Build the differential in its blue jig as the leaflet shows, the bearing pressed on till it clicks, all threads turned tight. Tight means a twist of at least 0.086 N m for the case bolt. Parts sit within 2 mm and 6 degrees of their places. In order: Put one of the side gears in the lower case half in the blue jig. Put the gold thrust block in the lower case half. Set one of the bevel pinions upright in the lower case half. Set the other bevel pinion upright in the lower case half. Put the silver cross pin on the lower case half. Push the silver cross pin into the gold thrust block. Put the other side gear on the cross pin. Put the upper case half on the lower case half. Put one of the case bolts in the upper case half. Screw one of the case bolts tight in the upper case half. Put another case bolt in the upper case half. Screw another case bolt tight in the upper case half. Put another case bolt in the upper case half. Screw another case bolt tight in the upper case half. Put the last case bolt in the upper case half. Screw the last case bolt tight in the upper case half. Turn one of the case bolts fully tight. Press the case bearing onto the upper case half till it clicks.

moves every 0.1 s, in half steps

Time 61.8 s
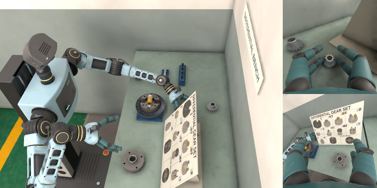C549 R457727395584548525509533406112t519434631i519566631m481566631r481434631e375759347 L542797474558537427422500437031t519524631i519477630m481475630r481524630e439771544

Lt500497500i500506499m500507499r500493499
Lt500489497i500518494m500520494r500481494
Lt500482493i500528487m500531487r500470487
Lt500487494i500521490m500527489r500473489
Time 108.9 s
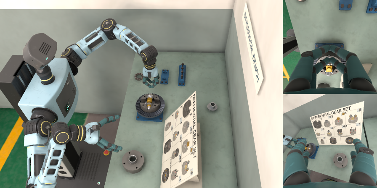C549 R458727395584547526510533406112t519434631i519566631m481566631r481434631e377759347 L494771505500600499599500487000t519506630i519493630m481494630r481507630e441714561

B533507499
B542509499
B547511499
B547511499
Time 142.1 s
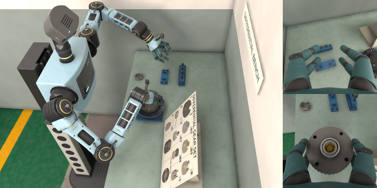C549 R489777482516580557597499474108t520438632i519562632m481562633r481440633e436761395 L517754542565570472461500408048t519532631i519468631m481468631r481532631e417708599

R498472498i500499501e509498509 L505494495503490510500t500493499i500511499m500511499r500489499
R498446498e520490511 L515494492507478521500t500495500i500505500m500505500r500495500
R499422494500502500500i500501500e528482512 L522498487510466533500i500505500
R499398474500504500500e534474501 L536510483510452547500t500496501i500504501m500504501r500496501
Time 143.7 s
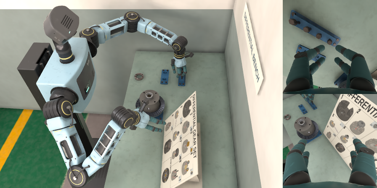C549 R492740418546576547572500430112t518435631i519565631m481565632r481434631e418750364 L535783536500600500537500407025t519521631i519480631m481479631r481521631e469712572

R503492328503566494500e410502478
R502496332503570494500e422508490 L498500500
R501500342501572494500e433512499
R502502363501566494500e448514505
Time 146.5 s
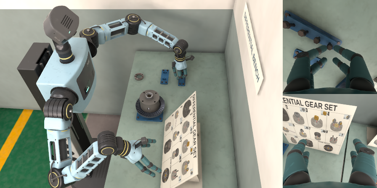C549 R494740374571570509513500401112t518434631i519565631m481565632r481434631e399753363 L536790536500600500535500406015t519516630i519485630m481485630r481515630e470715571

Lt500498502i500501502m500501502r500499502
Lt500496501i500503501m500503501r500497501
Lt500495500i500504500m500505500r500495500
Lt500497499i500503499m500504499r500496499
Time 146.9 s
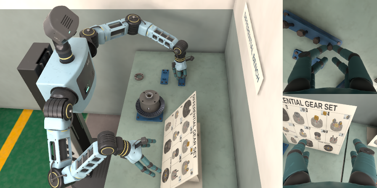C549 R494740374571570509513500401112t518434631i519565631m481565632r481434631e399753363 L536790536500600500535500406011t519513632i519486631m481488631r481512631e470715570

Lt500492496i500512495m500511495r500489495
Lt500487494i500521490m500518491r500482491
Lt500485493i500524488m500520489r500480489
Lt500485493i500524488
Lr500484491
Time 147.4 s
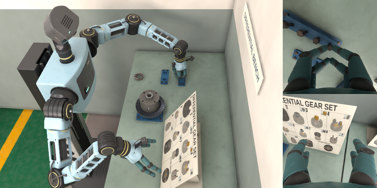C549 R494740374571570509513500401112t518434631i519565631m481565632r481434631e399753363 L536790536500600500535500406007t519511630i519488631m481495628r481506628e470715570

hold
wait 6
L498488502
L498476502
L498458500
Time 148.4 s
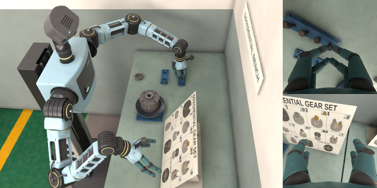C549 R494740374571570509513500401112t518434631i519565631m481565632r481434631e399753363 L536789537500600500535500406007t519511630i519488631m481495628r481506628e470715571

L496442499500496500500
L493418493500484500500
L486396486500468500500
L474378469500444500500
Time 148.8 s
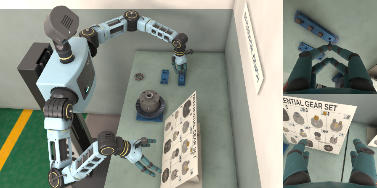C549 R494740374571570509513500401112t518434631i519565631m481565632r481434631e399753363 L535776535500600500545500410007t519511630i519488631m481495628r481506628e469711573

L457372449500424500500
L440382429500408500500
L430398416500402502500
L423418407500398502500
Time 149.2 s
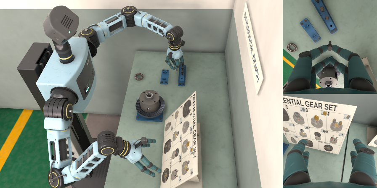C549 R493740374571570509513500401112t518434631i519565631m481565632r481434631e399753363 L526758524501600500581499441007t519511630i519488631m481495628r481506628e467705575

L418436402500398502500e510470485
L414450397500396502500
L411462393498396502500
L408472389498396502500
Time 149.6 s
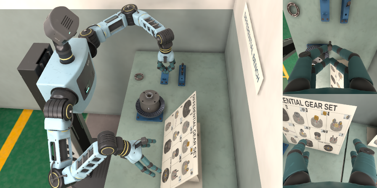C549 R494740374571570509513500401112t518434631i519565631m481565632r481434631e399754363 L513750508501600500600499493007t519511630i519488631m481495628r481506628e469701572

L408482389498396502500
L407492389498398502500
R498500500 L407500389498398502500
L409510391498400502500
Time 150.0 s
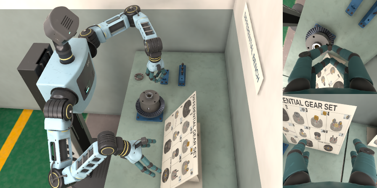C549 R494740374571570509513500401112t518434631i519565631m481565632r481434631e399754363 L499749491501600501588499547007t519511630i519488631m481495628r481506628e474698565

L414518399498404500500t500486494i500524487
L426526411498416500500
L438528430498430500500
L455526450498450502500
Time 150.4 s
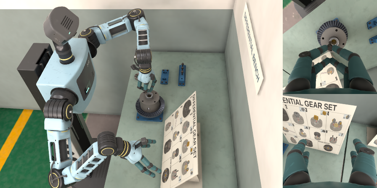C549 R494740374571570509513500401112t518434631i519565631m481565632r481434631e399754363 L488752477501600501559499580007t519511630i519488631m481495628r481506628e479697554

L469520468498466502500
L481512482498480500500
L491506493498490500500
hold
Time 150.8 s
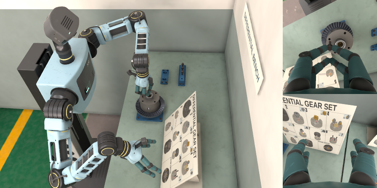C549 R494740374571570509513500401112t518434631i519565631m481565632r481434631e399754363 L485755474500600500550499587007t519511630i519488631m481495628r481506628e480698550

L496500501
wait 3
L498506502
L496516503
L496528501
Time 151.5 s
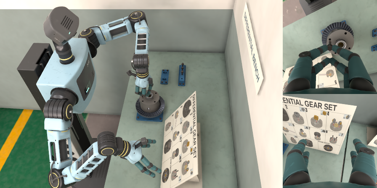C549 R494740374571570509513500401112t518434631i519565631m481565632r481434631e399754363 L485756474500600500549500587007t519511630i519488631m481495628r481506628e480699550

L494534501
L496532501
L496526503
L496518503
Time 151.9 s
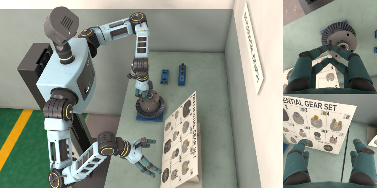C549 R494740374571570509513500401112t518434631i519565631m481565632r481434631e399754363 L485761474500600500549500587007t519511630i519488631m481495628r481506628e480701550

L496514503
hold
L498504502
hold
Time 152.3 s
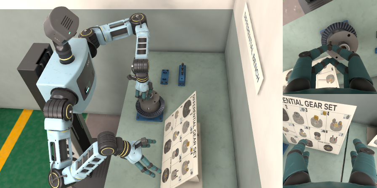C549 R494740374571570509513500401112t518434631i519565631m481565632r481434631e399754363 L484762474500600500549500587007t519511630i519488631m481495628r481506628e481702550

hold
L498510502
L498522502
L500534502
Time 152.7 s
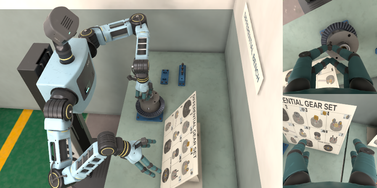C549 R493740374571570509513500401112t518434631i519565631m481565632r481434631e399754363 L484764474500600500549500587007t519511630i519488631m481495628r481506628e481702550

L500540502
L500536502
L498530502498506500500e501510496
L496518499498532500500e501502494
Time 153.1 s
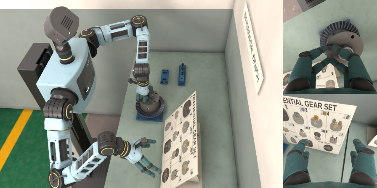C549 R494740374571570509513500401112t518434631i519565631m481565632r481434631e399754363 L485770474500600500550500587007t519511630i519488631m481495628r481506628e481705550

L491508493498566500500
L485504490500604500500
L480502489500632500500
L477500491500650500500
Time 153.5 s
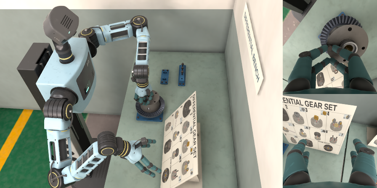C549 R494740374571570509513500401112t518434631i519565631m481565632r481434631e399753363 L483771472500600500583500555007t519512631i519489630m481495628r481506628e481705548

L473500496500658500500
L472500500498660498500e500496500
L473500506498660500500e499496504
L475500511498660500500e497494508
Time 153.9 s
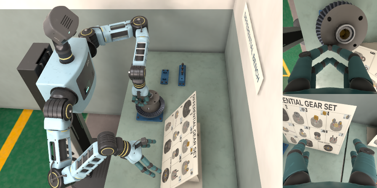C549 R494740374571570509513500401112t518434631i519565631m481565632r481434631e399753363 L479771472500600500596500473007t519512631i519489630m481495628r481506628e481704548

L478500515500660500500e497496510
Re502498500 L481500521500660500500e496496517
L485500524500660500500e494496519
Re504502497 L491500525500660500500
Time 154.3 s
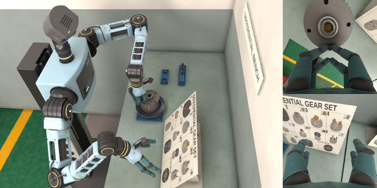C549 R493740374571570509513500401112t518434631i519565631m481565632r481434631e398753363 L476771474500600500541500409007t519512631i519489630m481495628r481506628e481704550

L496500527500660500500
L501500526500662500500e492496527
L507500525500662500500e491494525
L513500522500662500500e492494519
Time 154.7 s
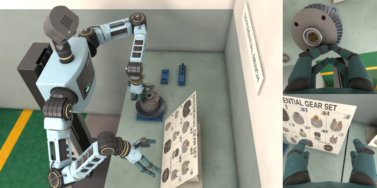C549 R494740374571570509513500401112t518434631i519565631m481565632r481434631e399753363 L476771478500600500456500410007t519512630i519489630m481495628r481506628e479703554

L517500520500658500500t500486494i500524486e492496519
L518500514500644500500e495498511
L515500510500624500500t500490496i500519490m500512494r500488494e497498506
L511496505500584500500t500496499i500506498m500504498r500496498
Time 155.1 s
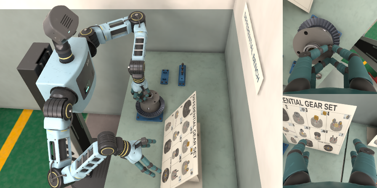C549 R494740374571570509513500401112t518434631i519565631m481565632r481434631e398753363 L479771481500600500405500469007t519512631i519489630m481495628r481506628e478703556

L504494501t500501500i500499500m500499500r500501500
L500492500t500503500i500497500m500497500r500503500
Lt500504500i500496500m500496500r500504500
L498496502
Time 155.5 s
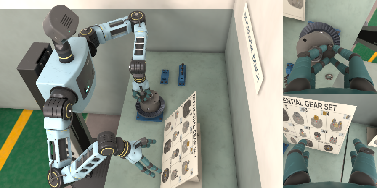C549 R494740374571570509513500401112t518434631i519565631m481565632r481434631e398753363 L480770481500600500401500488013t519515631i519485631m481492628r481508628e478702556

hold
Lm500495501r500504501
Lt500501500i500499500m500494502r500505502
L498498500500496500500m500494502r500506502
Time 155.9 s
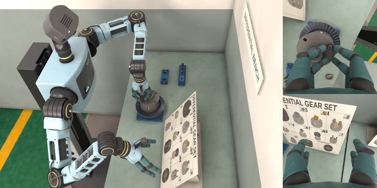C549 R494740374571570509513500401112t518434631i519565631m481565632r481434631e398753363 L480770481500600500401500488017t519517631i519483631m481487630r481513630e478702556

L494494499500468500500
L488492498500434500500m500497501r500503501
L483492494500394500500r500502501
L481494490500366500500
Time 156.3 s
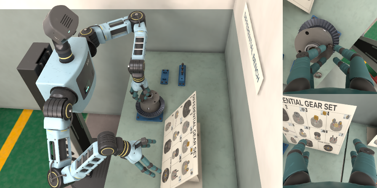C549 R494740374571570509513500401112t518434631i519565631m481565632r481434631e398753363 L478769480500600500412500453018t519517631i519483631m481483631r481517631e479702556

L480498487500350500500e506500483
L483498482500342500500e507498479
L487500480500340500500e507494479
L493498477500338500500
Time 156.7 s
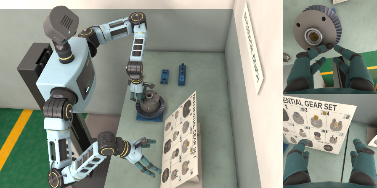C549 R493740374571570509513500401112t518434631i519565631m481565632r481434631e399753363 L476769477500600500477500403018t519517631i519483631m481483631r481517631e480702553

L499500476500338500500
L503498477500338500500
L510500481500338500500
L514500482500338500500
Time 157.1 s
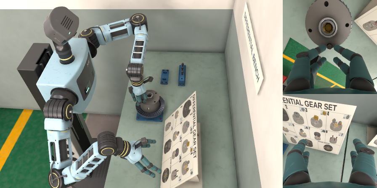C549 R494740374571570509513500401112t518434631i519565631m481565632r481434631e399754363 L477769473500600500561500421018t519517631i519483631m481483631r481517631e481702550

L516500486500338500500
L519498491500338500500
L522498495500338500500e501494496
L524498501500338500500
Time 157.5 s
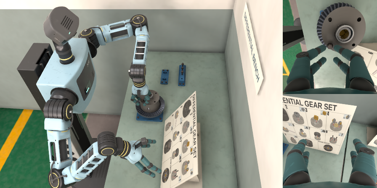C549 R494740374571570509513500401112t518434631i519565631m481565632r481434631e399754363 L480769472500600500600500497018t519517631i519483631m481483631r481517631e481703548

L523500507500338500500
L522500511500342500500t500495500i500504500m500504500r500495500
L518504516500356500500
L512508517500376500500t500495500i500504500m500504500r500495500
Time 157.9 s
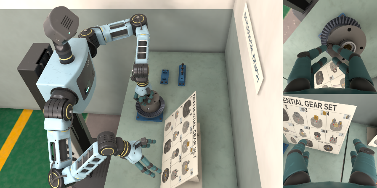C549 R494740374571570509513500401112t518434631i519565631m481565632r481434631e399754363 L484769473500600500569500572012t519514631i519486631m481486631r481514631e481702549

L508510513500416500500t500496500i500504500m500504500r500496500
L501510508500458500500t500498499i500502499m500502499r500497499
L496508499500514500500t500494497i500508497m500507497r500492496
L491506493500560500500t500493497i500510496m500508497r500491496
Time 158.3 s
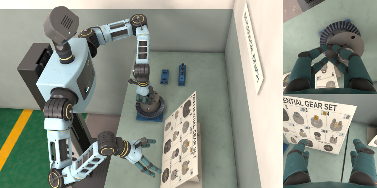C549 R493740374571570509513500401112t518434631i519565631m481565632r481434631e399754363 L485770474500600500554500584009t519512631i519487631m481490629r481508629e481703550

L486502488500604500500t500492497i500512496m500509497r500490496
L480502489500634498500t500491497i500512495m500508497r500492497e504494483
L477502491500652498500t500490496i500513494m500508496r500492496
L473502494500660498500
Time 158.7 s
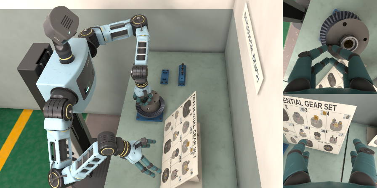C549 R494740374571570509513500401112t518434631i519565631m481565632r481434631e399754363 L482771472500600500595500530008t519512630i519488630m481493629r481505628e481703548

L472502500500662500500
L473500506500664500500
L473500512500664500500
L476500515500664500500
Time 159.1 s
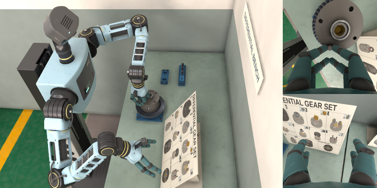C549 R494740374571570509513500401112t518434631i519565631m481565632r481434631e399754363 L478771472500600500584500445008t519512630i519488630m481493629r481505628e481703548

L481500521500662500500e494494519
L485500524500662500500
L491500525500662500500
L496500527500662500500
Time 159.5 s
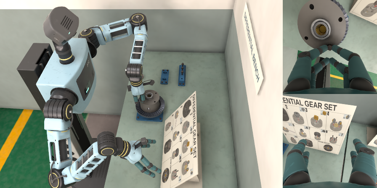C549 R493740374571570509513500401112t518434631i519565631m481565632r481434631e399754363 L476771476500600500511500401008t519511630i519487630m481493629r481505628e480702551

L502500528500662500500
L508500527500662500500e491496523
L513500522500662500500
L517500520500658500500
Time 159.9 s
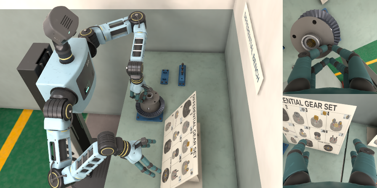C549 R493740374571570509513500401112t518434631i519565631m481565632r481434631e399753363 L477771479500600500430500429008t519511630i519487630m481493629r481505628e479702555

L518500516500644500500
L517500510500624500500t500494498i500511496m500506498r500494498
L513496506500586500500t500498499i500504499m500502499r500498499
L506494503t500501500i500499500m500499500r500501500
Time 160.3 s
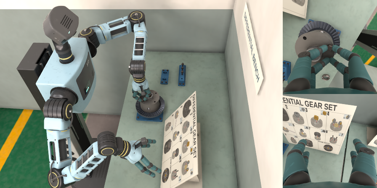C549 R494740374571570509513500401112t518434631i519565631m481565632r481434631e399753363 L480770481500600500401500484009t519513631i519487630m481493629r481505629e478702557

Lt500503500i500497500m500497500r500503500
Lt500503500i500496500m500496500r500504500
Lm500497500
Li500499500m500497500r500503500
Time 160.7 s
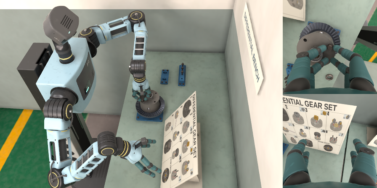C549 R494740374571570509513500401112t518434631i519565631m481565632r481434631e399753363 L480770481500600500401500489016t519516631i519484631m481489629r481509629e478702557

Lt500501500m500496501r500506501
Lt500501500i500499500m500495501r500506501
Lt500501500m500495502r500506502
hold
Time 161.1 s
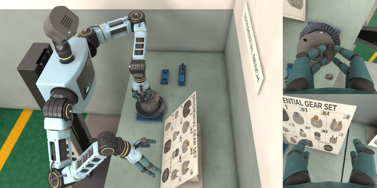C549 R494740374571570509513500401112t518434631i519565631m481565632r481434631e399753363 L480770481500600500401500489018t519517631i519483631m481485630r481515630e478702557

Lt500501500r500503501
Lm500497501
Lm500497501
hold
Lm500496501
L500500502
Lm500495501
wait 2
L494496501500468500500
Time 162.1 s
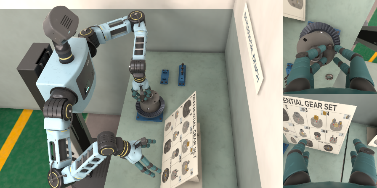C549 R493740374571570509513500401112t518434631i519565631m481565632r481434631e399753363 L480770481500600500401500488019t519518631i519483631m481484630r481517631e478702557

L490492497500432500500m500494502e501492496
L483492494500392500500e503490492
L479494491500366500500m500501500
L478498487500350500500
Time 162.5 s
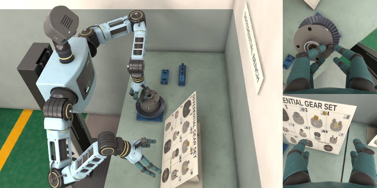C549 R494740374571570509513500401112t518434631i519565631m481565632r481434631e399753363 L478769480500600500423500436019t519518631i519483631m481480632r481517631e479701556

L481498482500342500500m500503499
L487500480500340500500
L493500477500338500500e509496475
L499500476500338500500
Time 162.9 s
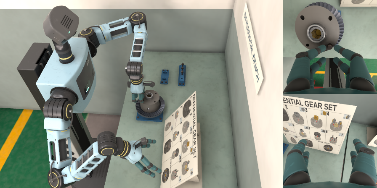C549 R494740374571570509513500401112t518434631i519565631m481565632r481434631e399753363 L476769476500600500499500400019t519518631i519483631m481482631r481517631e480701552

L503500477500338500500
L509498479500338500500
L514498482500338500500
L518498485500338500500
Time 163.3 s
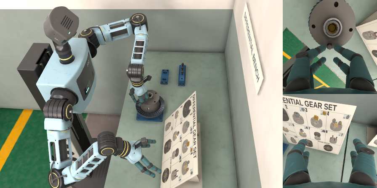C549 R494740374571570509513500401112t518434631i519565631m481565632r481434631e399754363 L478769473500600500577500436019t519518631i519483631m481482631r481517631e481701548

L521500491500338500500e503494492
L522500497500338500500
L524500501500338500500
L523498507500338500500
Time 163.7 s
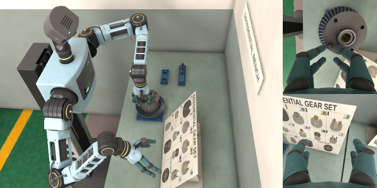C549 R494740374571570509513500401112t518434631i519565631m481565632r481434631e399753363 L482769472500600500598500518019t519518631i519483631m481482631r481517631e481701547

L522500511500342500500t500496500i500504500m500505500r500496500
L516504516500354498500
L512508517500376498500t500496500m500505500
L508510511500416500500t500496500i500504500m500505500r500496500
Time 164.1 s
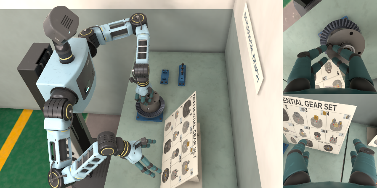C549 R494740374571570509513500401112t518434631i519565631m481565632r481434631e399753363 L485770474500600500558500582012t519514631i519486631m481487631r481514631e481701549

L503510506500458500500t500499500i500499500m500501500r500500501
L498508500500514500500t500497499i500505498m500505498r500495498
L491504493500560500500t500493497i500511496m500510496r500490496
L485502490500604500500t500491496i500514494m500513494r500487494e503496492
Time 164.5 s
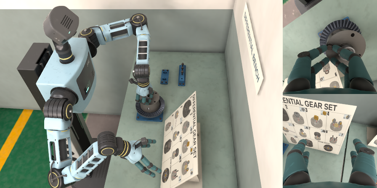C549 R494740374571570509513500401112t518434631i519565631m481565632r481434631e399753363 L484771473500600500563500577009t519513631i519487630m481493629r481508629e481702549

L480500489500634500500m500510495
L477500491498652500500t500491496i500514494m500508496r500492496
L473500496498658500500t500491497i500513495
L472500502498660500500
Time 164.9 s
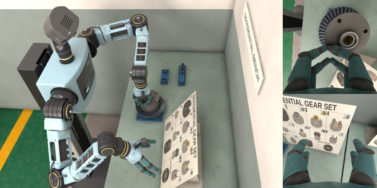C549 R494740374571570509513500401112t518434631i519565631m481565632r481434631e399754363 L481771472499600500600501508008t519512630i519488630m481495628r481507628e481702547

L473500506500662498500e500500500
L475500511500662498500e499498504
L478500517500662498500e496492515
L481500523500662500500
